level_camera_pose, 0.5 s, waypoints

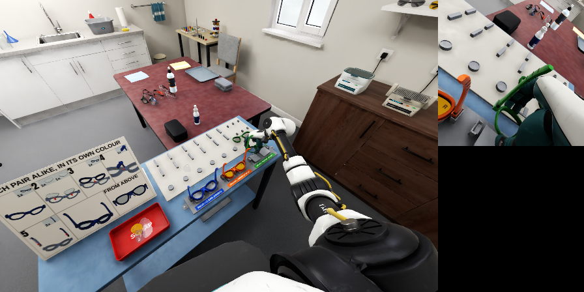R 171 650 581, -9 99 -7, -70 -1 72, 39, tips 15 19 125, 23 73 125, 7 73 125, -10 42 56, -22 42 51. Base. Head -23 47. Camera 714, 0 73 68, 100 0 0
R543663395491599493430499572039t500500500i500500500m500500500r500500500l500500500 B500500500 E500500

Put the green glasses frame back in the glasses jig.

R547666389491599493430499572024t502518497i499491498m500492498
